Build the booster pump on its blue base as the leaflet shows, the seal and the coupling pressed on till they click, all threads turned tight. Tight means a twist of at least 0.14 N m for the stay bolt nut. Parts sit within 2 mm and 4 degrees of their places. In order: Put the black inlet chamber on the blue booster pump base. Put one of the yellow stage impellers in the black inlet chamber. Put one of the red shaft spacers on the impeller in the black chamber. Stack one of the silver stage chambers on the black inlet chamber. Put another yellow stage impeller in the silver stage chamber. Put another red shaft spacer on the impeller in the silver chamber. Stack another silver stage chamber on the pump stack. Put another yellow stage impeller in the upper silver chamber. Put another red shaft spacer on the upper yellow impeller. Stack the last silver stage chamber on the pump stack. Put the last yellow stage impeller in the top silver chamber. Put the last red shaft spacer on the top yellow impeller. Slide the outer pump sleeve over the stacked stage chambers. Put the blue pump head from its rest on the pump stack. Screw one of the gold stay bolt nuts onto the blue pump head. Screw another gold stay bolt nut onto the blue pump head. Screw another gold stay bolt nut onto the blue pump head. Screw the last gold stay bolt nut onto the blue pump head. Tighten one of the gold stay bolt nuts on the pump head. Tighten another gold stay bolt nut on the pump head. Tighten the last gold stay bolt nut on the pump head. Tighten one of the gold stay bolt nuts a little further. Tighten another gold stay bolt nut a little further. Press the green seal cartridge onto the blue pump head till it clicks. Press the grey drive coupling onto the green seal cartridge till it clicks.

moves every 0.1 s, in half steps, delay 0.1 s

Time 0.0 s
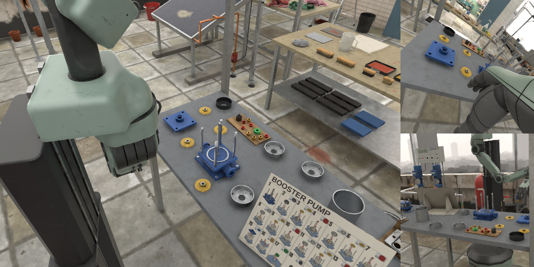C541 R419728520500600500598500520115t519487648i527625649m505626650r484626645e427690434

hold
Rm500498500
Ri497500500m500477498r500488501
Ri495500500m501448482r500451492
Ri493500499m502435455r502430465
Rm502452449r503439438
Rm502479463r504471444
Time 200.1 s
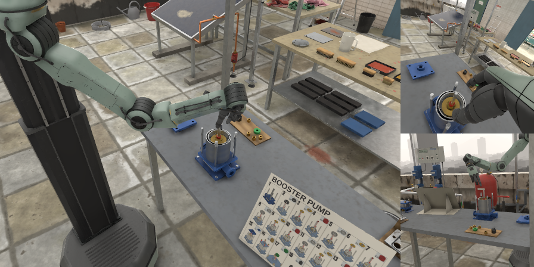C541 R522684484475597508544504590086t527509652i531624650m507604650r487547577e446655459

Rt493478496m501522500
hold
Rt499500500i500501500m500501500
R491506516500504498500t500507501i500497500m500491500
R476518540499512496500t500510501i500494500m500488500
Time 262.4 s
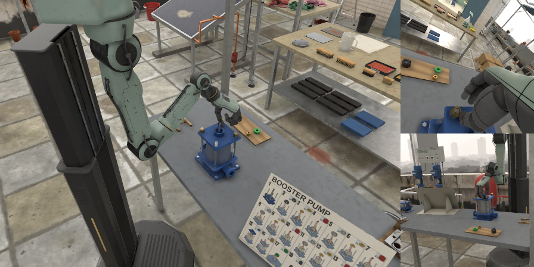C541 R526707516500600500600500506030t515532648i531581650m508581650r487548580e443691458

R521502541t504499501
R541500522t506502500
R549498498t505507499
R535500472t501510498
R513500454t497509499
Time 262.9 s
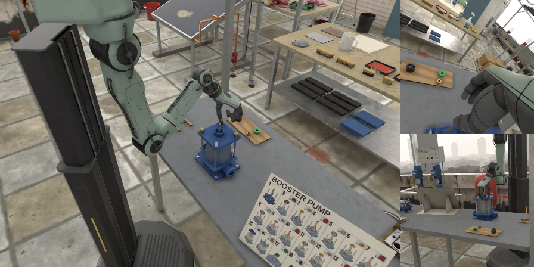C541 R533707521499600500600501506033t524528649i531581650m508581650r487548580e448690462

R481500457t495504499
R458500474t494499500
R451502502t496495501
R463502528t499493502
R491502543t501493502
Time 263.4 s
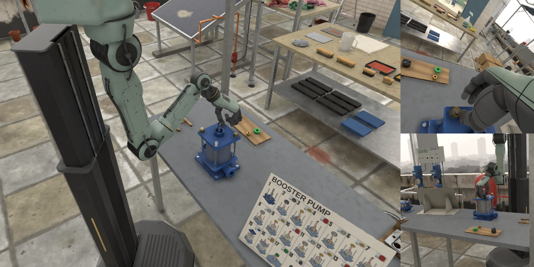C541 R527707515500600500600500506026t515536647i531581650m508581650r487548580e442691457

R519502543t505496501
R541500522t507501500
R551500497t505507499
R537500472t501510499
R511500455t497509499
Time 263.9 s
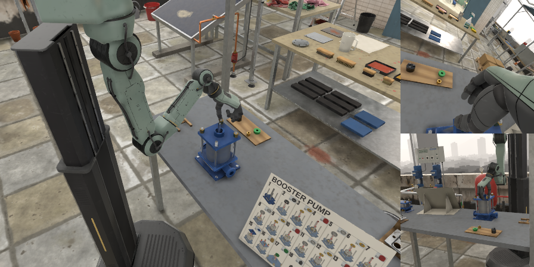C541 R533707521499600500600501506033t524528649i531581650m508581650r487548580e448690462

R479500457t495503499
R458500474t495499500
R454502504t496495500
R463502528t499493501
R490502541t502492501
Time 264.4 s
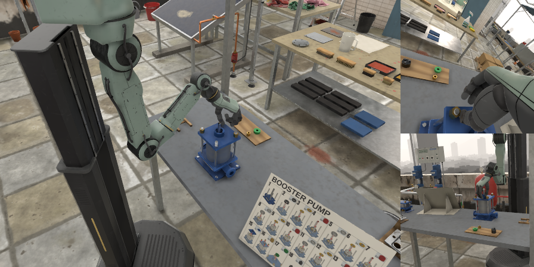C541 R527707515500600500600500506026t515536647i531581650m508581650r487548580e442691457

R519500543t506496501
R542500524t507501501
R551500497t505506500
R535500472t501509499
R511500455t497508499
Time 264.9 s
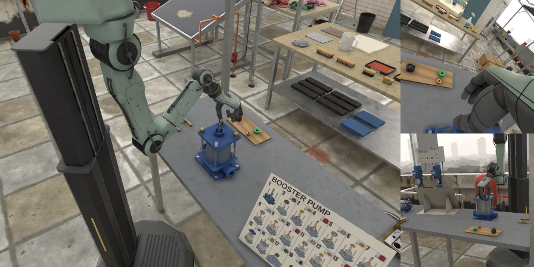C541 R534707521499600500600501506033t524528649i531581650m508581650r487548580e448690462

R479500457t495504500
R458500474t494499500
R456502503t496495501
R470502531t499494501
R497502546t502494501
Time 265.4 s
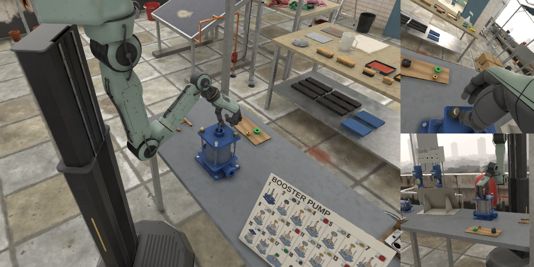C541 R527707515500600500600500506027t515535648i531580650m508581650r487548580e443691458

R524500546
R547500527t508504500
R557500498t506510499
R540500467t502510498
R512498448t500505499
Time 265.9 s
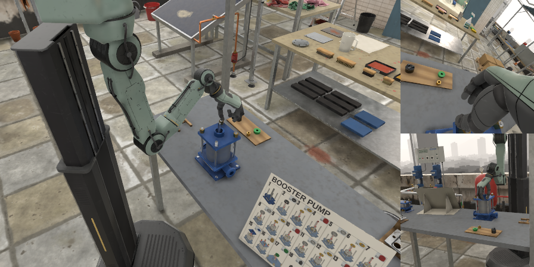C541 R535708521499600499600501506032t521530649i531581650m508581650r487548580e449690463

R477496458502500498500t498501500
R454498477
R453500508t498499500
R466502534
R496502548t502498500
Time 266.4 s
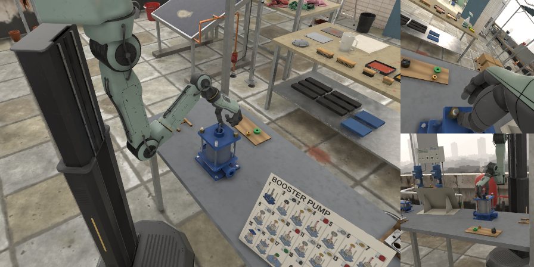C541 R527707515500600500600500506029t516532648i531580650m508581650r487548580e442691457

R523500548t506500501
R545500529t508507500
R555500501t506512499
R540500469t501512498
R514498450t499503500
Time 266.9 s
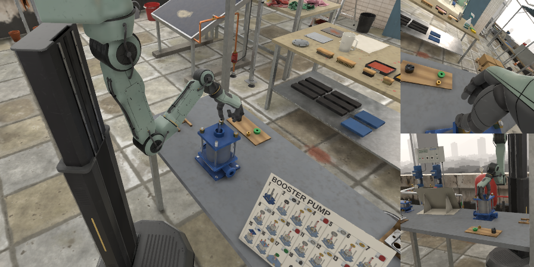C541 R535708521499600500600501507030t522531649i531580650m508581650r487548580e449690462

R479498457t498499500
R454498477t497498500
R453500508
R466502534
R494500548t502499501
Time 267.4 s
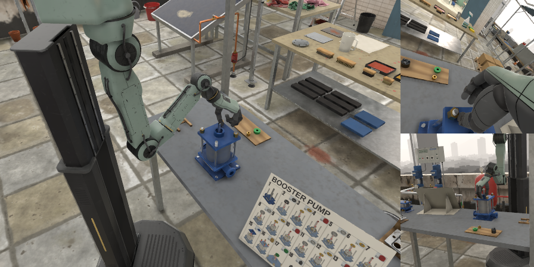C541 R527707515500600500600500506030t516532648i531580650m508581650r487548580e442691457

R523500548t507500501
R544500532t512504501
R555500509t515514500
R547500482t516524499
R529500463t516536498
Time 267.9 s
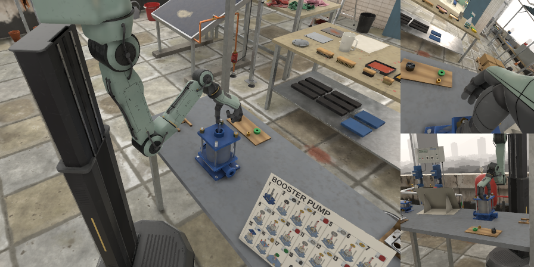C541 R532707520499600499600501507059t514503649i531580650m508581650r487548580e448690462

R502500463t510544496
R480502474t503549493
R472500502t500547491
R478500529t499540489
R503498551t504527491
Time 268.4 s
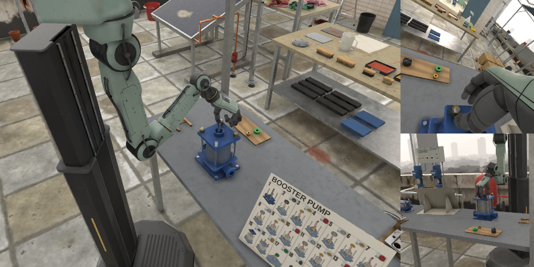C541 R527708514499600500600501507026t519536648i531580650m508581650r487548580e442691457

R527496560t508521493
R548494545t516519495
R558496522t521517496
R537504484t507490504
R510498453t497478507
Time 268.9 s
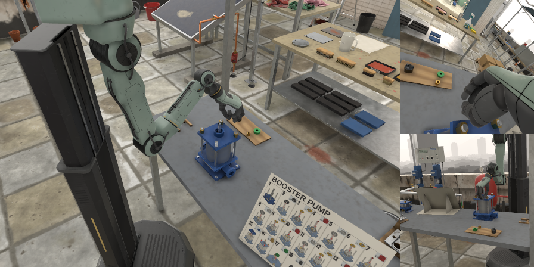C541 R536708521499600500600501507005t525557641i531580650m508581650r487548580e449690463

R477494452t495477507
R453496471
R442502506t497493501
R443504530
R465502528t501498500
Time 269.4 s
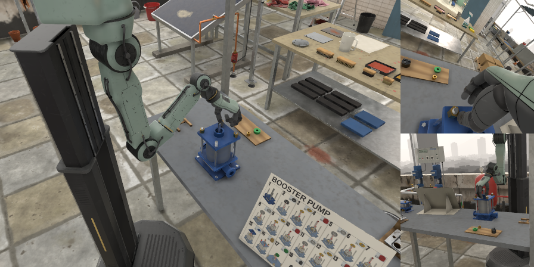C541 R526707515500600500600500507029t518532648i531580650m508581650r487548580e441691456

R488500509
hold
hold
R500470502500506500500
R506444507500512500500
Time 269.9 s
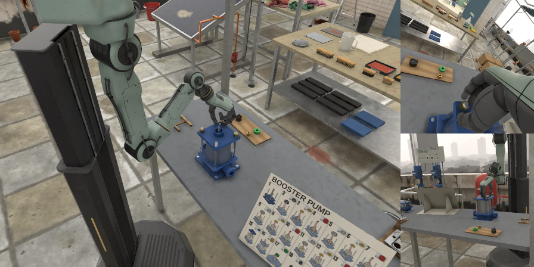C541 R523707517500600500600500506030t520531648i531580650m508581650r487548580e442691457

R530458524500518502500
R556490543498524502500
R573510556498522500500
R578520561500516500500
R578526561500514500500
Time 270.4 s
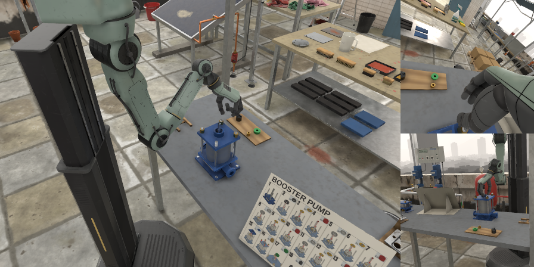C541 R536701527499600500599501487030t520531648i531580650m508581650r487548580e457687474

R576530560500514498500
R573540556502516498500
R568550553502520498500
R559560545502520498500
R547568537502518498500
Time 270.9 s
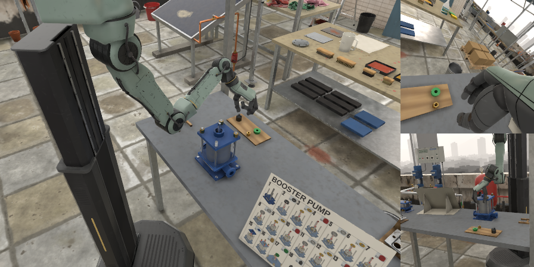C541 R556712543499600499596501471030t520531648i531580650m508581650r487548580e471678489

R534576527502518498500
R525582519502518498500
R517582513502518498500
R508572507502514498500
R502552502502508498500
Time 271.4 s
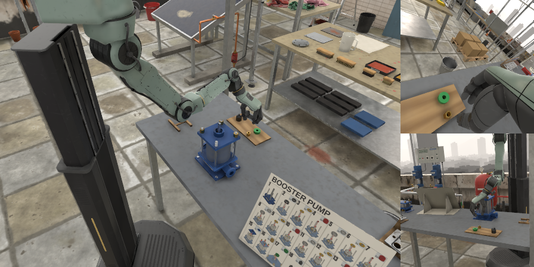C541 R564733549499600499589501455030t520531648i531580650m508581650r487548580e477672496

R500526500
hold
hold
hold
R498528500
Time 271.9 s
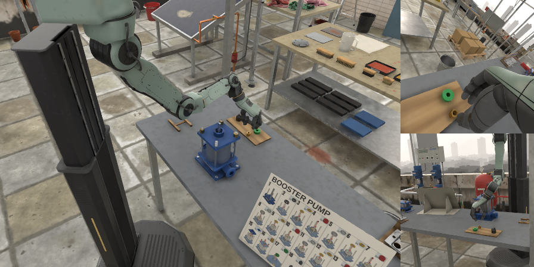C541 R564738549500600500588500453030t520531648i531580650m508581650r487548580e477672496

R498556498500502500500
R498562498
R500552500
R500536500
R500522498
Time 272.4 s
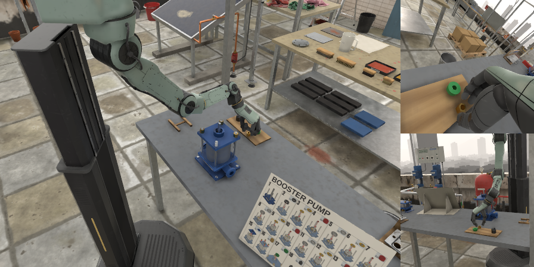C541 R564752549500600500588500452030t520531648i531580650m508581650r487548580e480669499

R500510500
hold
hold
Rt500501500i500497500m500498500
Rt500505500i500494500m500495500
Rt500508500i500491500m500492500
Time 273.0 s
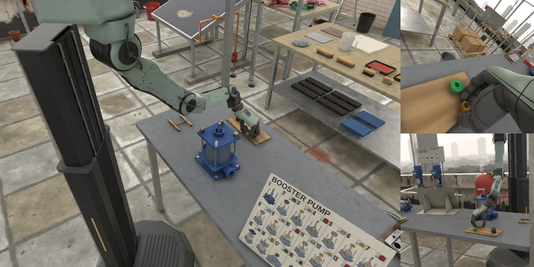C541 R564754549500600500588500452027t520533649i531578650m508579650r487548580e480669500

Rt500511500i500494500m500490500
Rt500509500i500493499m500495500
Rt500499500i500497499
Rt500501499i499495499m500500499r500500499
Rt501505497i498494498m499497498r500500497
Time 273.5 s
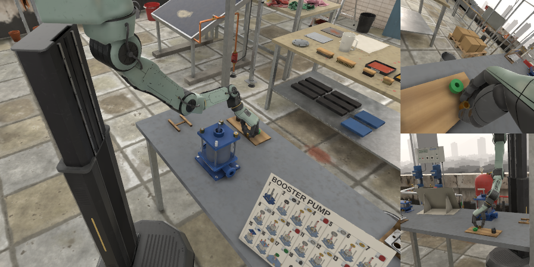C541 R564754549500600500588500452014t519539649i532572650m508571650r487548580e480669500

Rt501510497i498494498m499496498r500500496
hold
Ri499494498r500500497
Ri499493498r500500497
Rt501507498i499494498r500500497
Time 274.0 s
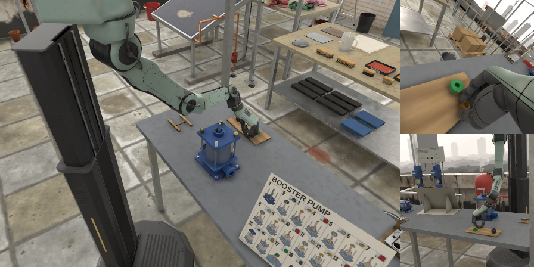C541 R564754549500600500588500452012t519540648i531572650m508570649r487548574e480669500

R500496498t501505499i499495499m500499500r500501497
R500474498500498500500r500501497
R502450498500496500500r500501497
R505438485500492500500r500501497
R508434470500490500500t502507498
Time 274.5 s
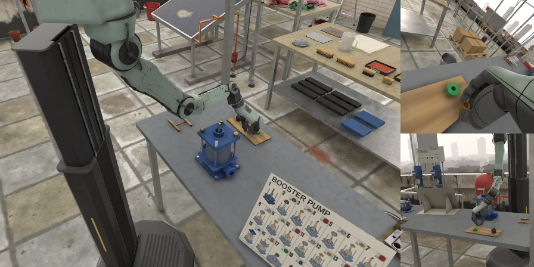C541 R564745548500600500590500455012t519540648i531572650m508570649r487550570e477673495

R511432457500488500500t502509498i499494498m500498499r500501498
R514426450500490500500i499493498m500497499r500502499
R515424446500492502500t502510498
R515422446498492502500i499492498
R517422443498492500500
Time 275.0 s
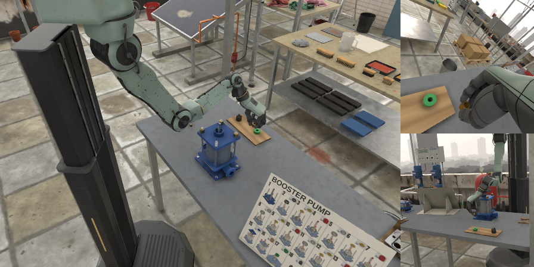C541 R568724534500600501593501464011t519540648i531572651m508569649r487552568e474679484

R517422443500494500500
R517422443500494500500
R517422443498494500500
R516424441498492500500
R516424441500490500500
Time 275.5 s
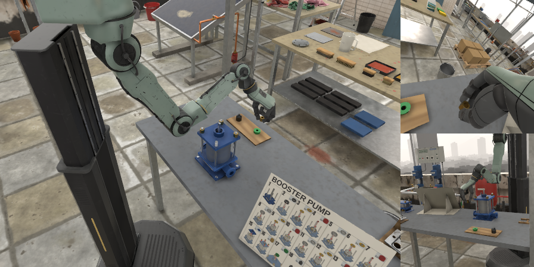C541 R572702518500600500596500471011t519540649i531571651m508569649r487552568e476680479

R515436448500488500500
R512456459498486500500
R507478474498490500500
R504492489
R502498498500498500500t501508497i499493497
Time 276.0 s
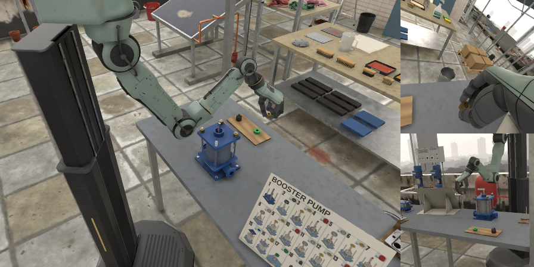C541 R575691508500600500598500480011t519540649i531571651m508569649r487552568e479679475

R500500502t501506498i499494498m500499500
hold
hold
hold
B495500497
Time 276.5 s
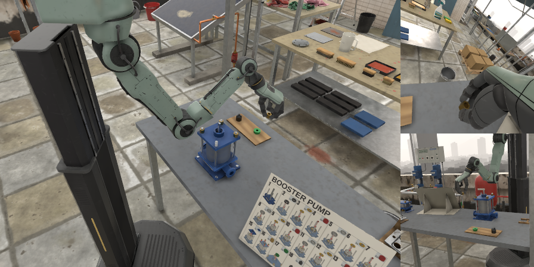C541 R575692509500600500598500481012t519540648i531571651m508570650r487552568e479679475

B486500492
B476500487
B467501482
B459501477
B452501475
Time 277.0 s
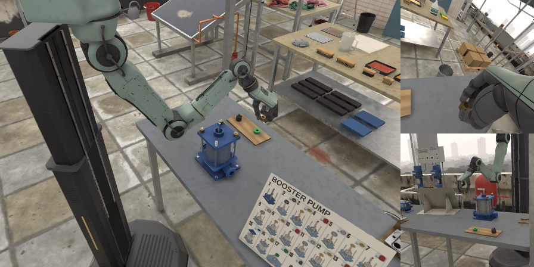C541 R563692501500600500597500475012t519540648i531571651m508570650r487552568e466679473

B447501473
R498500500 B444502470
R498498498 B442502469
B443502471
B446501472
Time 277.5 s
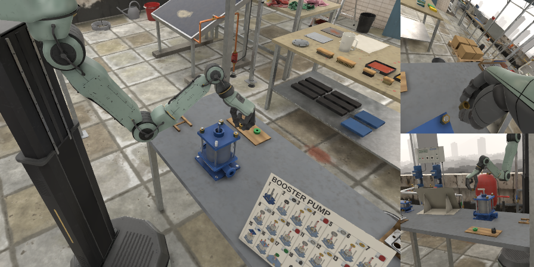C541 R536691487500600500593500464012t519540648i531571651m508570650r487552568e437679471

B450501474
B456501476
B464501480
B473501486
R504502501 B483500492
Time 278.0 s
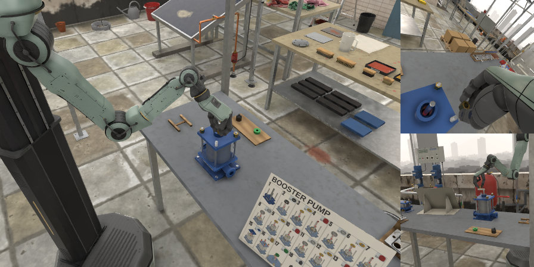C541 R516691480500600500590500456012t519540648i531571651m508570650r487552568e416679472

B493500497
hold
hold
hold
Rt502507499m500498499
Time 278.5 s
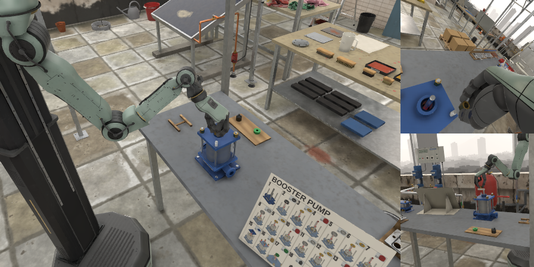C541 R515692480500600500590500456012t519540648i531571651m508570650r487552568e414679472

hold
hold
hold
R504520501
R504536501500498500500
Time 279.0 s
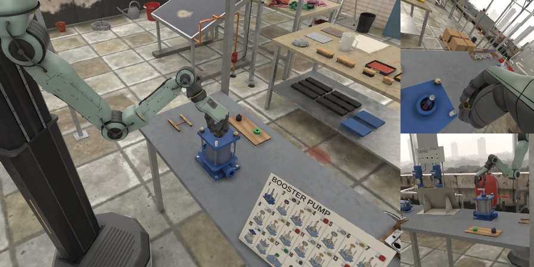C541 R515693480500600500590500456012t520540649i531571651m508569649r487552568e414679472

R502540502
R502534500
R500520500
hold
hold
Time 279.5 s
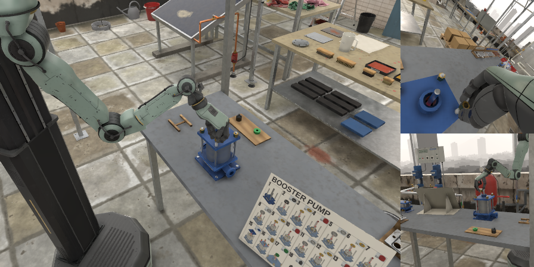C541 R516700480500600500590500457012t520540649i531571651m508569649r487552568e411681471

hold
R500500500
hold
R500508500
R498514498500498500500
R498514498
R498512498
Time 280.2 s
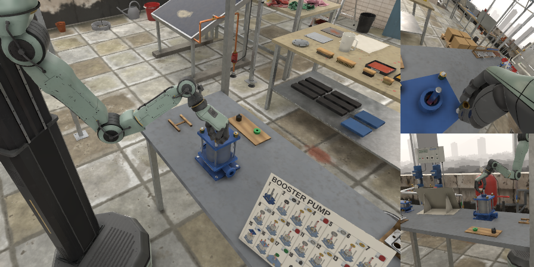C541 R516703480500600500590500457012t520540649i531571651m508569649r487552568e410681471

hold
R500502500
hold
hold
R500510500
R500520500t501505498i499495498m500499499
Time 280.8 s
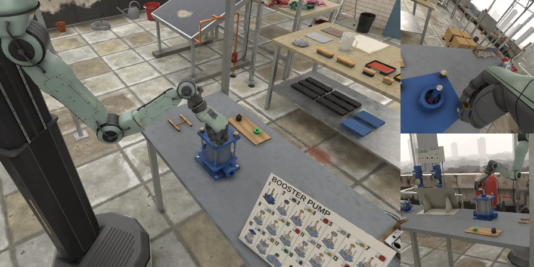C541 R516705480500600500590500457012t520540649i531571651m508569649r487552568e409682471

Rt500502500i500498500m500499500
R500500500t500499500i500501500m500501500
hold
Rt500499500i500501500m500501500
Ri500501500m500502500
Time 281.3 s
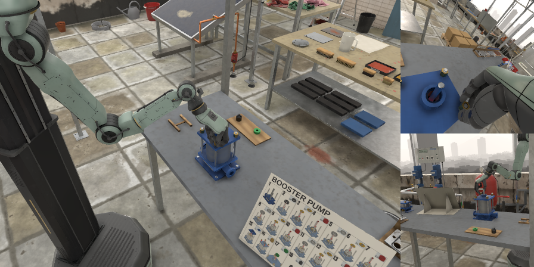C541 R515706480500600500590500457015t519538649i532573651m508571649r487552568e409682471

Rt500497500i500503500m500504500
R502500500t500494499i500507499m500507500r500498503
R524502505t500493499i499508499m500508500r500499506
R549504510t500496500r500499506
R554504497i500502500m500504500r500499507
R544502474t500504500r500499505
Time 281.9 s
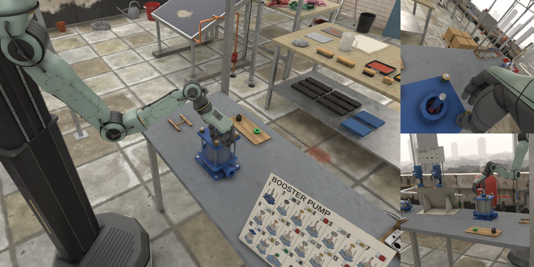C541 R524707481500600500591500457035t521526649i531581650m508580649r487550575e416679472

R518500459t499506499r500498505
R490498453t497505499
R463500469
R448502495t496498500
R458502525t498497500
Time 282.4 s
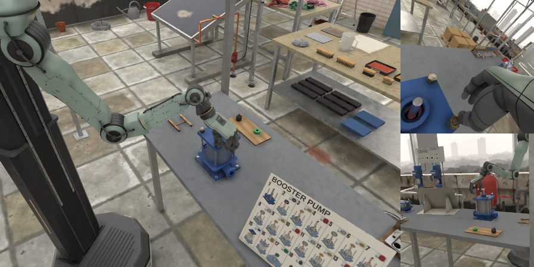C541 R520707473500600501590500457026t518536648i531581650m508581649r487548579e412681469

R480502543t500495501
R511502541
R535502529t505499501
R545500501t506503500
R542500475t505507499
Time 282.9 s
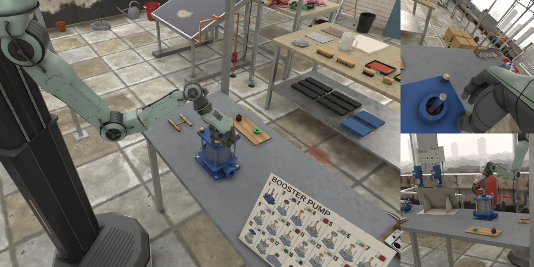C541 R523707481500600500591500458037t520525650i531581650m508581649r487548579e415679472

R518500459t502509499
R490498455t499507499
R465500471t496503499
R450500494t495499500
R458502523t496494501
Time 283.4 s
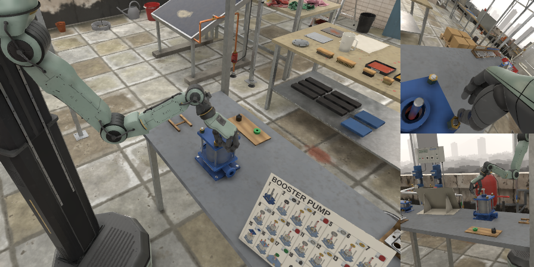C541 R521707473500600500590500457022t520540647i531581650m508581649r487548579e412681469

R479504543t499492502
R509504541t501491502
R533502532t506495501
R546500505t507501500
R544500476t506506499
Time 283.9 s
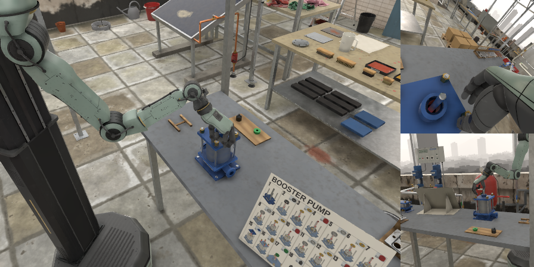C541 R523707481500600500591500458038t520524650i531581650m508581649r487548579e415679472

R520500457t502508499
R490498453t499507499
R463500471
R450500496t495499500
R458504525t496495501
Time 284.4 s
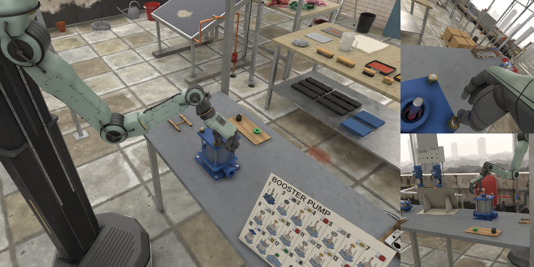C541 R520707474500600500590500457024t518538647i531581650m508581649r487548579e412681469

R477504544t499493502
R507502542t502493502
R535502531t506496501
R546500503t507501500
R542500475t505505499
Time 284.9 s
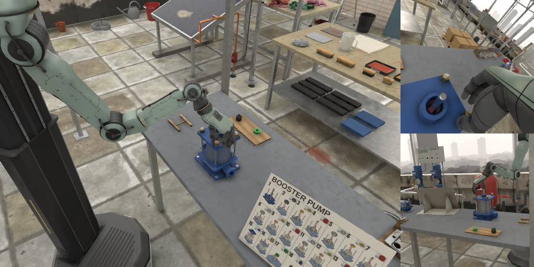C541 R523707481500600500591500458037t520525650i531581650m508581649r487548579e415679472

R518500459t501507499
R490498455t498507499
R465500471t495504500
R450502494t494499500
R460504523t496495501
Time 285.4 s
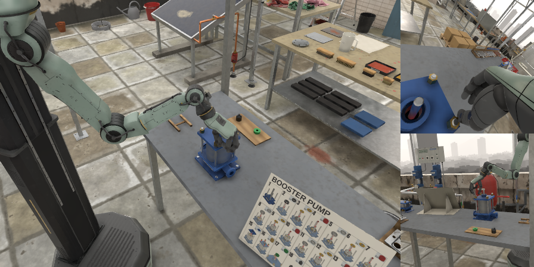C541 R521707473500600500590500457024t519538648i531581650m508581649r487548579e412681469

R484502540t499493501
R515502542t502493501
R540502534t507496501
R552500505t509503500
R550500473t507510499
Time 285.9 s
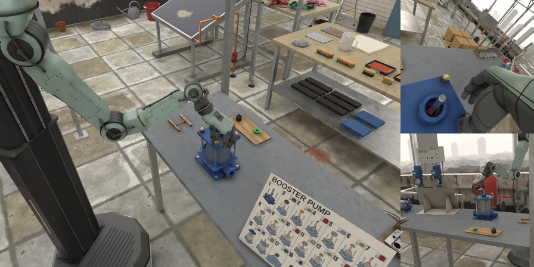C541 R526707480500600500591500458036t521526649i531581650m508581649r487548579e416678472

R521500453t502509499
R487498450t500505500
R459498470t498501500
R449498501
R461500529
